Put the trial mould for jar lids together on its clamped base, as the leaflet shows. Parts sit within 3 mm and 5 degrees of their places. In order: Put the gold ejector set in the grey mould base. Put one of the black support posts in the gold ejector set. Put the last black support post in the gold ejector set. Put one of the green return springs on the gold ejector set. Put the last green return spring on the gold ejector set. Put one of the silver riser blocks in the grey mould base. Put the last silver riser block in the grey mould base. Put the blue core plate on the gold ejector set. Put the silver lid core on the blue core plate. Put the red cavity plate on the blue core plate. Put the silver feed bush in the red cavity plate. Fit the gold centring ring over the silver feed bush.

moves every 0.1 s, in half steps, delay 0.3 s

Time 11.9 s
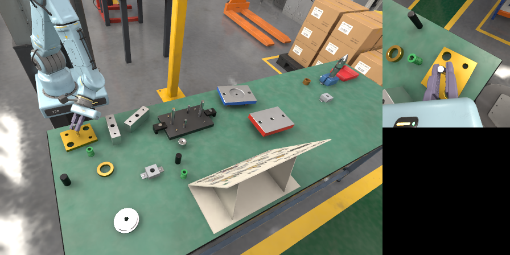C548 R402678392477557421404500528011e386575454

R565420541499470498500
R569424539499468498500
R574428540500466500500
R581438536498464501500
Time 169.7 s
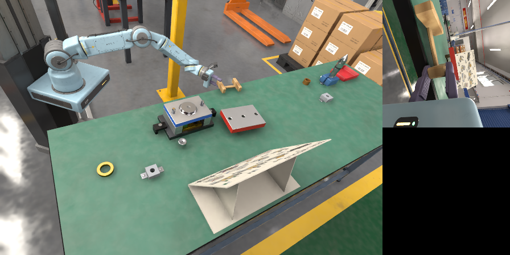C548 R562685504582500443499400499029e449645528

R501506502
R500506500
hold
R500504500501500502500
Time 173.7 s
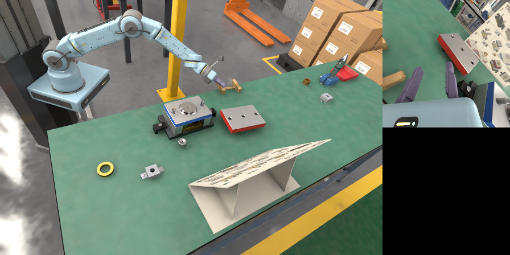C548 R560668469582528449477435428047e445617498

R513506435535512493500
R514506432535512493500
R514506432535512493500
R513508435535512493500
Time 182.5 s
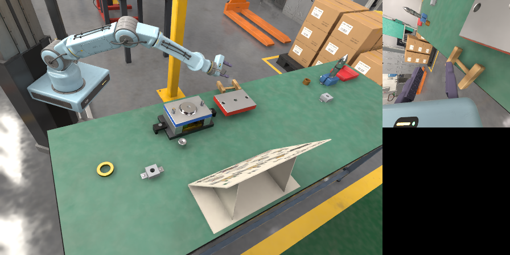C548 R567666492592537514482569430048e444617479

R507486505527514487500e503504505
R505486501525516488500e503502505
R505490497525518491500e503504505
R502492492525520491500e504504507
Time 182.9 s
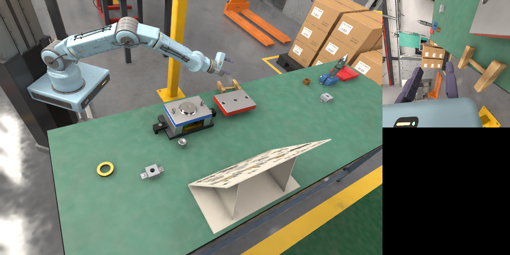C548 R569662495596526513485584447048e445618480

R502496487523522492500e502504508
R500498484521522493500e502504508
R496502481519524493500e504504507
R495506480518524494500e503504505
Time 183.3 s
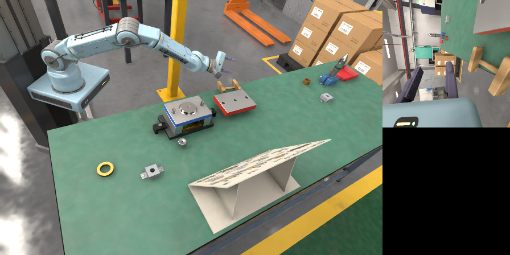C548 R569660494599517503485593466048e445619481

R493510479517524497500e504502507
R491514475516526500500e502502508
R489514476514526501500e500502507
R487518477513524502500e501504506
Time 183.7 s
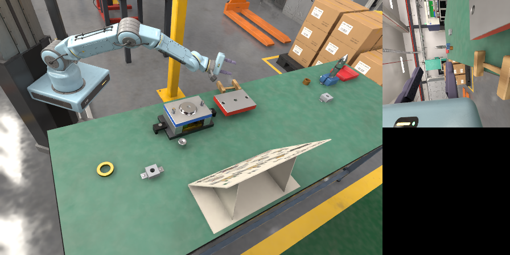C548 R569660490598513488485597483048e446620482

R485520478514524504500e501502506
R484522479512524505500e503504505
R483522482510522506500e500502504
R481524483508520507500e500502504
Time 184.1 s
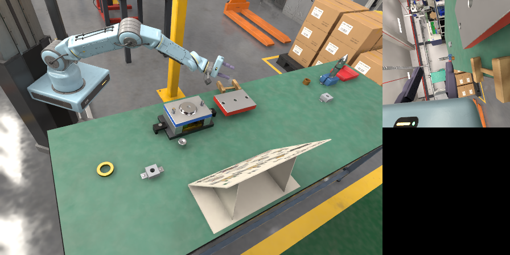C548 R566664484594516471482598497048e446620483

R479522484508520507500e500500504
R481522488508518507500e500502504
R482522489507516508500e502502503
R482522489505514509500
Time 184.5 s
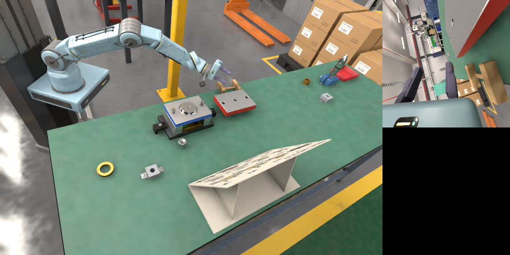C548 R562669480588523458478597508048e446621484

R483518491504514507500
R484516493506512506500
R486514496505510504500
R488512495503508505500
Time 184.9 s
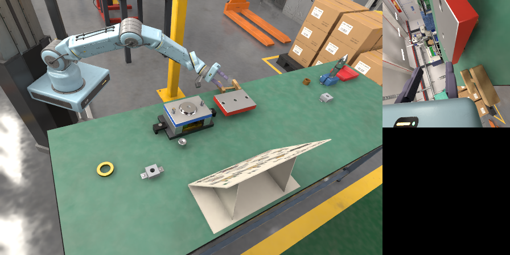C548 R558674478581530450474595516048e447621485

R492512498503506505500
R494506497502504503500
R495504499
hold
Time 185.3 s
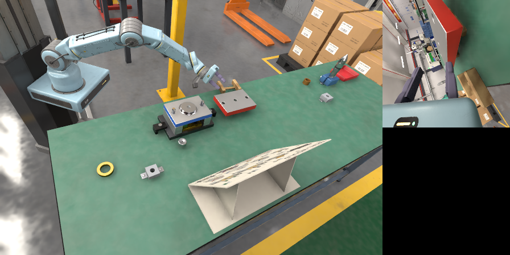C548 R555677477576535445472594521048e447621486

hold
R506512494500502500510
R513526490
R515532489
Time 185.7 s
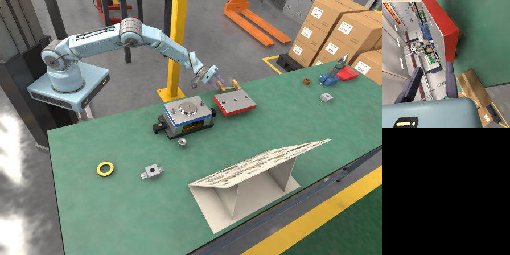C548 R554678477575536444471593521048e447621486

R511524491
R507516496
hold
hold
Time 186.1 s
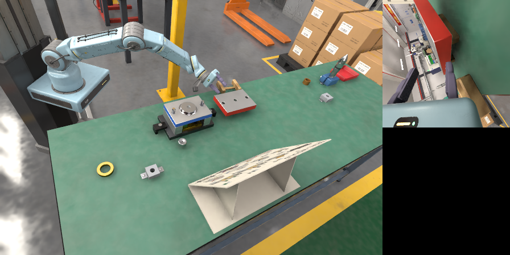C548 R557682475574536444471593522058e449625486

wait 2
R501504497
R502508496
R505510497
R506508499
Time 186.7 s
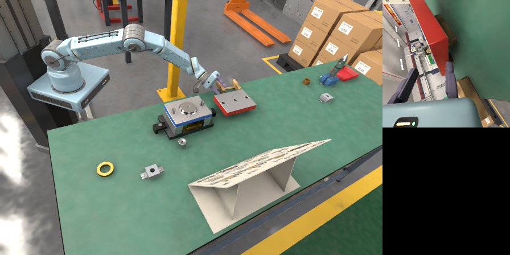C548 R557684475575536444471593522058e449627486

R505508497
R505508497
R506506494
R509506495
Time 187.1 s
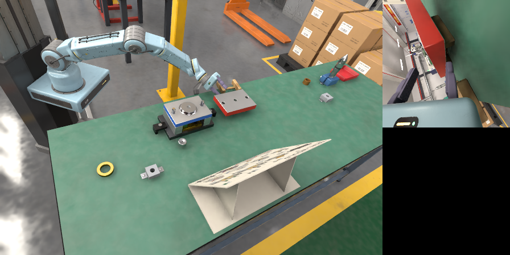C548 R558686474574536444471593522058e450629486

R508504493
R509504495
R508502493
R508504493
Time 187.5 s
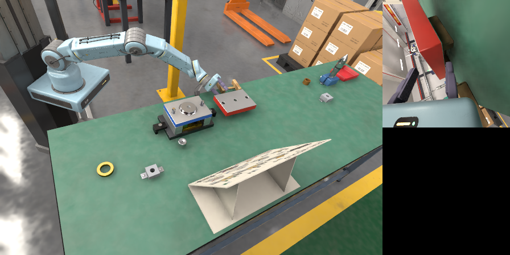C548 R560687473575536444471593522058e451631486

R508504493
R509504495
R509504495
R508504493
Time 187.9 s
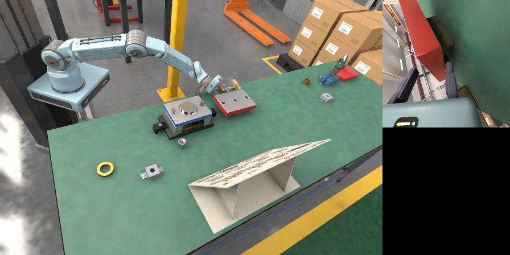C548 R561688472575536444471593522058e452634486

R508504493
R508504493
R509504495
R508504493
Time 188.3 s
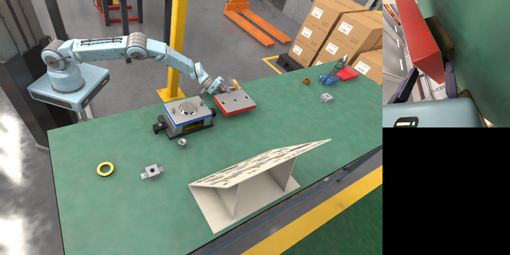C548 R563689470575536444471593522058e452636485

R508504493
R508502493497500499500
R507502496498500497500
R507500496497500495487
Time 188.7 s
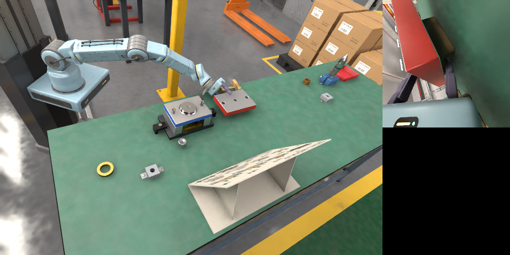C548 R565690469574536444471593522058e453639485

R505492497496500493500
R503488498496500489484
R503484498494500485500
R503480498494500485500
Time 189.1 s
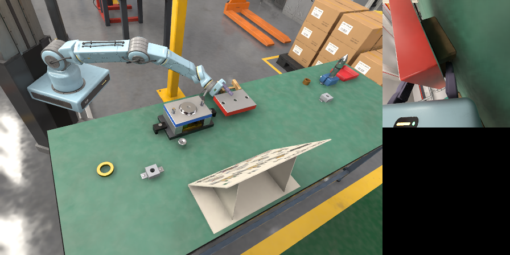C548 R566690468575534443473594520057e454641486

R502480499494500485500
R501482497494502485492
R499484498494502485500
R499484498493500488500e502504496
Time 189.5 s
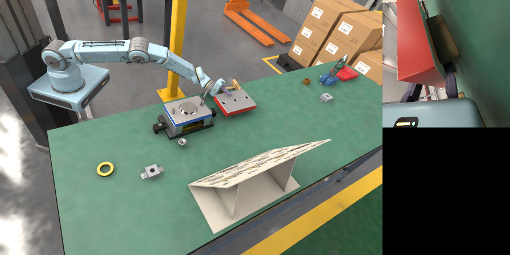C548 R567688467578524442482597517041e454642487

R500488500495500491500
hold
hold
R498498501500500500483
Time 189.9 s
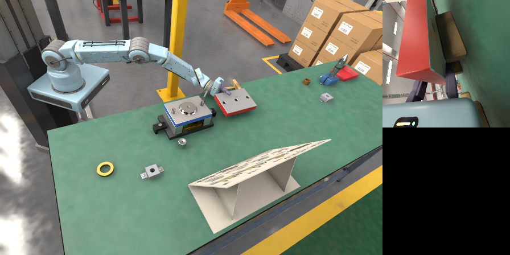C548 R567685467580513441493599512033e454642487

hold
hold
hold
hold
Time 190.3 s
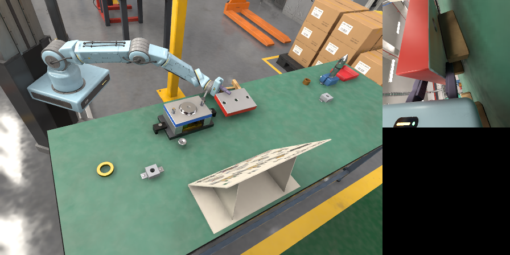C548 R567684467580511441495599511031e454643487

hold
hold
hold
R499496498
hold
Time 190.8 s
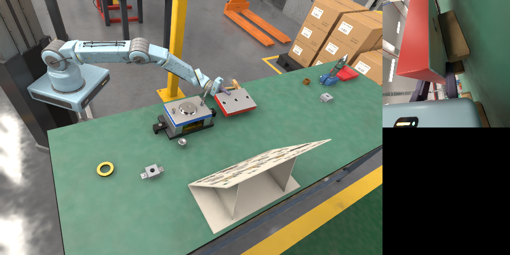C548 R567684467580511441495599511028e454643487

hold
R498496501
hold
hold
hold
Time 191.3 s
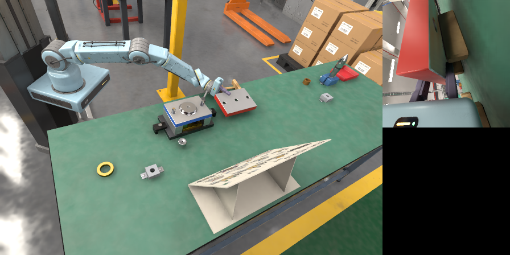C548 R567684467580511441495599511028e454643487

R500480500503500501500
R499464503506500503500
R497450506506500503500
R493444511502500496500
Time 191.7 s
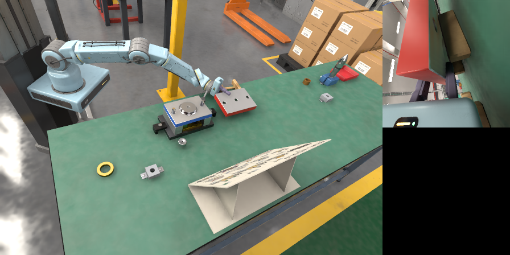C548 R567684467580511441494599511028e454642487

R474450527500500493500
R456468544501500495500
R448478553501500497500
R448484553501500497500
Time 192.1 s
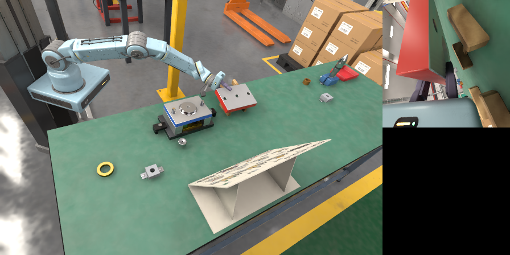C548 R566677469579520442489598519028e452635486

R449486548501500497500
R456488544501498497500e483466510
R471496530e491484505
R486506512497500495500
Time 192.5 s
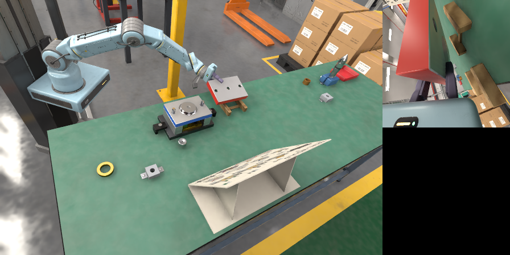C548 R555674480578524442488596523028e447622489

R497504502
hold
hold
R500490500493500492500
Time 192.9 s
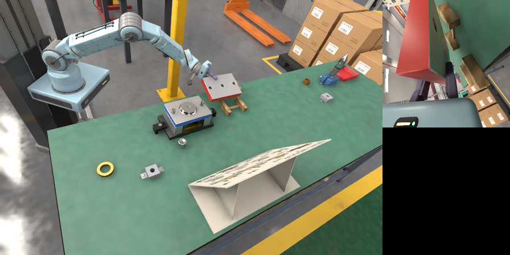C548 R549676485578527443486596526028e445618490

hold
R498494501495500491500
R498502504
R498508504495502491500
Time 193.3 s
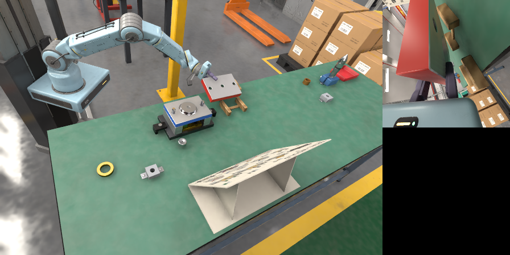C548 R549676485578525443487596525028e445618491

R499508503
R498502501
R497500499
hold
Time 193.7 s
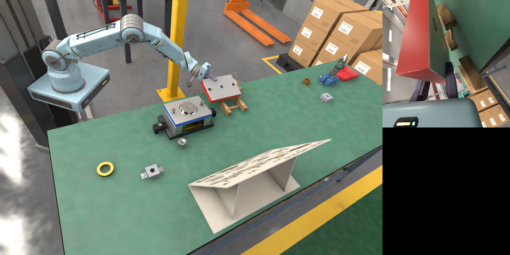C548 R549679486578524443489596525028e446620491

R500496500
hold
R500494500497500495500
hold
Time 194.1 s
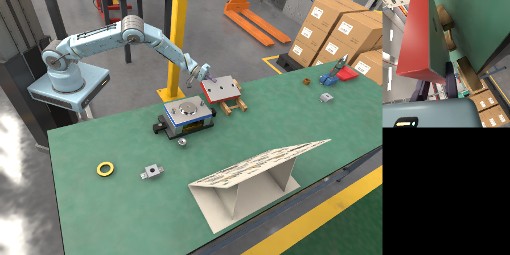C548 R549680486579523442490596524028e447621492

hold
R513492499499498498500
R530490499503496501500
R540490498505494501500
R543488494507492500500
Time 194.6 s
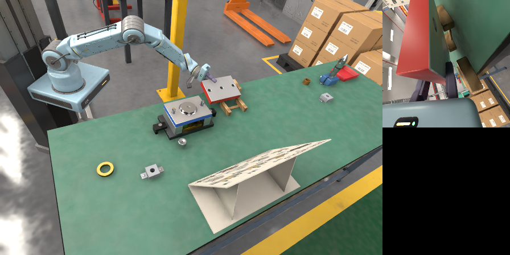C548 R549680486578522442490597524028e447621492

R543488491507492500500
R543490487505492501500
R541490483505492501500
R541490479505492501500
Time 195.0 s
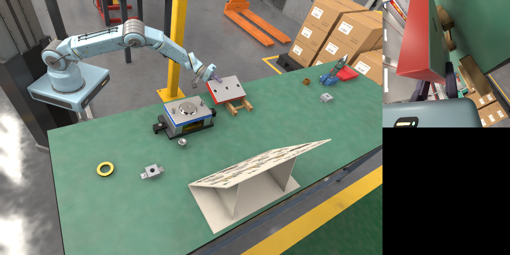C548 R557679485580528447486595528028e449625491

R535492473503494501500
R533492469502492499500
R528494465502492499500
R525494460502494499500
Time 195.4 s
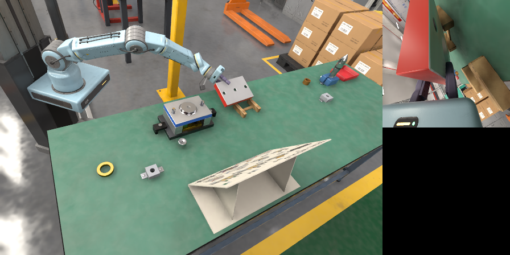C548 R567677481582533454481593532028e451631488

R522496458499494498500
R517496458498494497500
R513496463498496497500
R510496465498496497500
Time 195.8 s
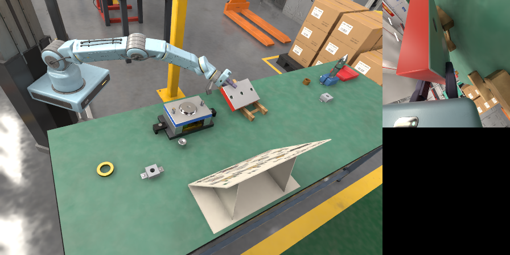C548 R574677474585535460477592532028e452637484

R505496469498496497500
R505496469498498497500
R504496467498498497500
R503498468496498498500
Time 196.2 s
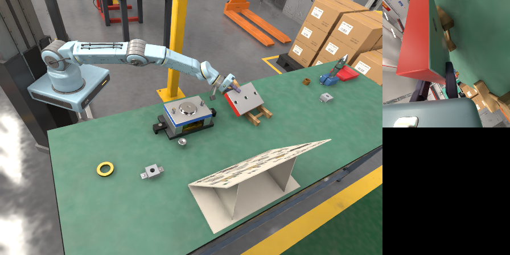C548 R577677466587534464476592531028e453641480

R501498469496498498500
R501498469498498497500e500514477
R500498468496498498500e497512474
R498498469496498498500e501508481
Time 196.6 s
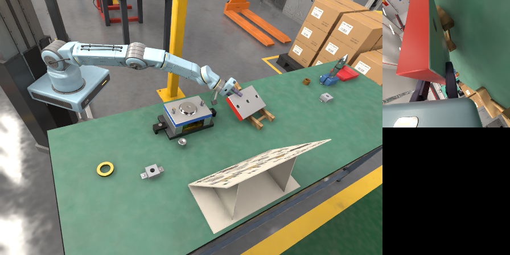C548 R578677459588533466476593529028e453643476

R498496476498498497500e500504488
R497496479e501504490
R497496488499500498500e501500495
Re504500500
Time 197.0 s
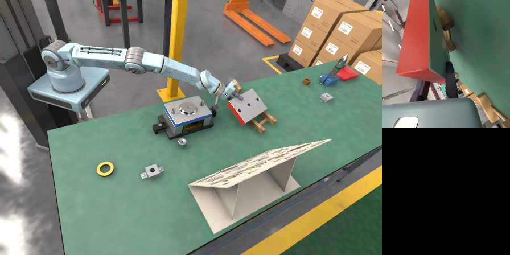C548 R578678453590531468477594526028e452646471

R500496500
hold
hold
hold
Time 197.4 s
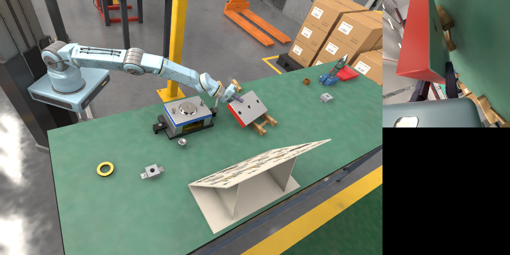C548 R578678450590530469477594525028e452646470

R500494500500502500500
R503494501501502502500
hold
hold
hold
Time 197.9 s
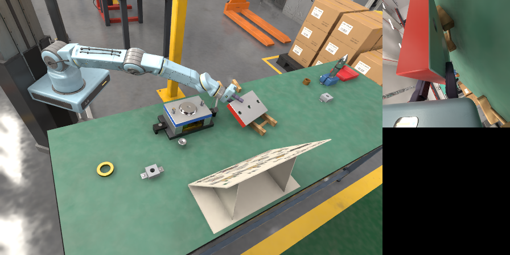C548 R578678450590530468477594525028e452646470

R499482498495500496500
R498466497491500492500
R498440492489500488500
R498418489486500483500
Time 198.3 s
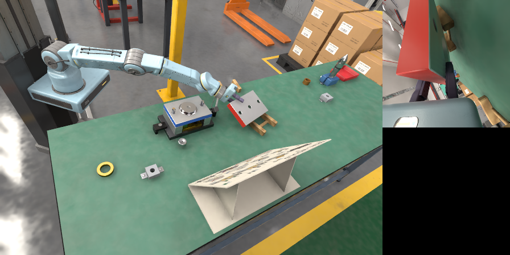C548 R578678450590531468477594526028e453647471

R488404486487504485500
R474402483490506487500e475430480
R454414476492506486500e463418464
R437442471489508485500e456422456
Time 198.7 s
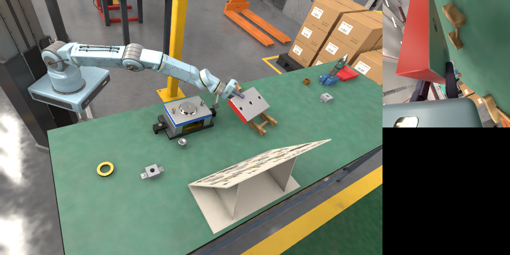C548 R577669449591525466480596520028e451640470

R425466474488508486500e451430454
R417476476488508486500e446436455
R404482474488508486500e445440456
R398488475489508488500e443444461
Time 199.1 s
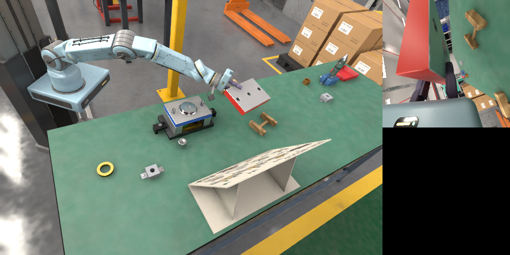C548 R567655444590519460487598516028e443623464

R397490478489508488500e445448469
R398490483489508488500e448452477
R396494484490508490500e450456481
R395496486488508491500e453462483
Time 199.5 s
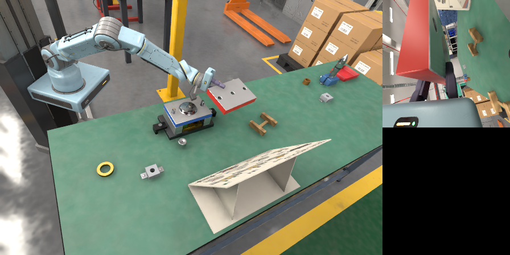C548 R546653438588510453493599509028e431608455

R397504490488506491500e459470484
R405516495490506490500e470482485
R419526496491504492500e484496484
R451530498493502495500e500512484
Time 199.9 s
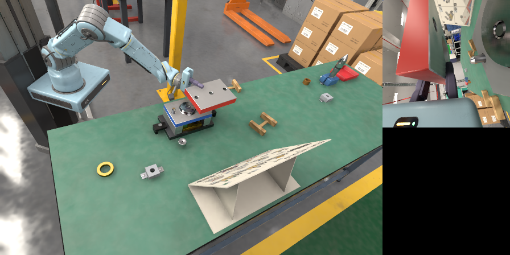C548 R523653435584503447498600504028e420598451

R479528500e510520485
hold
R499496503496500493500
hold
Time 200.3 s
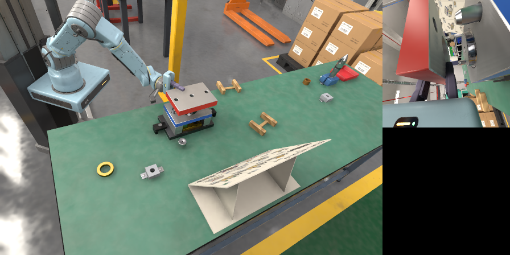C548 R506659434583499444501600500028e415596448

hold
R500492500494500494500
hold
R500496500
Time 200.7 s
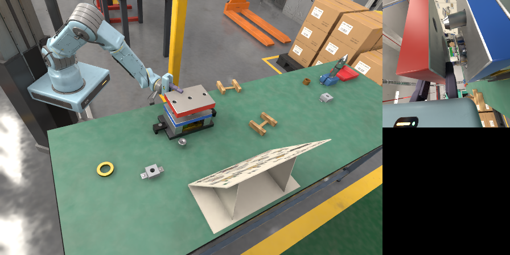C548 R506662434582499443501600500028e416598447

R498500501494498494500
R498502501
R498502501494500494500
R498500501
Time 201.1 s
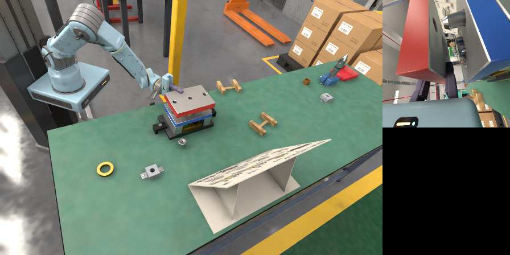C548 R506662434582499443501600499028e417598447

R498500501
R500502500
R500502500
R500502500
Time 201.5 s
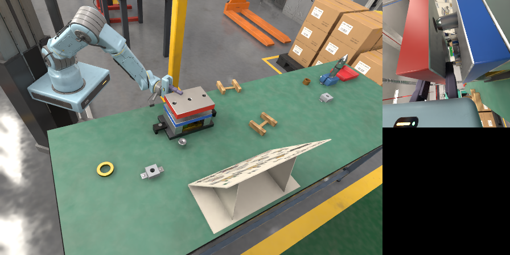C548 R505664434583498444501600498028e418600447

R498500501
R500498500
hold
hold
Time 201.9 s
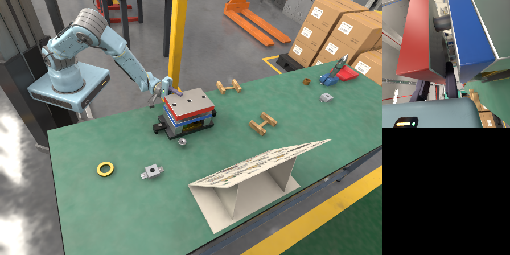C548 R505667434583498444501600498028e419601446

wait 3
R499490498
hold
hold
R497492502500500500510
R493498504510500513513
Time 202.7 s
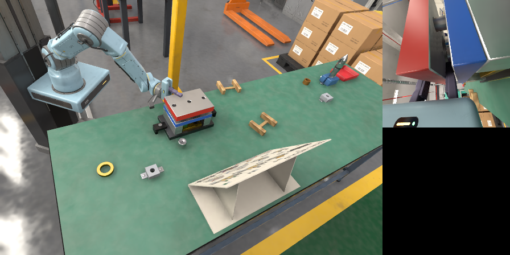C548 R505667434583498444501600498028e419602446

R488498507514500520500e475466512
R481500511516500523510e469462513
R477500513517500525500
R474500515518500527500
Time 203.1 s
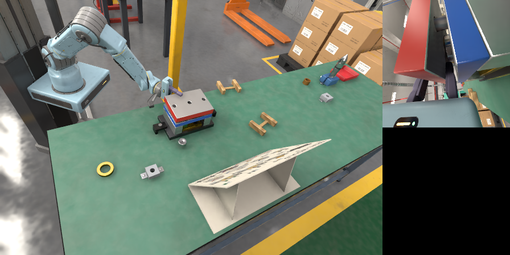C548 R505667434583505444495600503036e418599447

R477498513516500528500
R482500508516500528507
R488500507517500525500
R488500507516502523500
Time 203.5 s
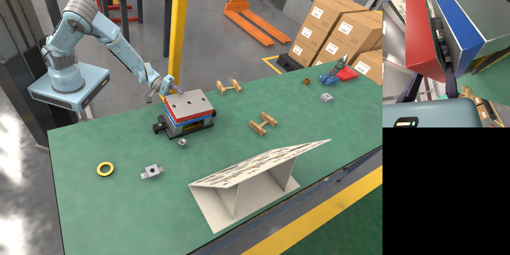C548 R502668436580528446477596515046e411591451

R490500503513502518500e486484512
R492502502510500513500
R492504502505500509500
R495506503504500507500
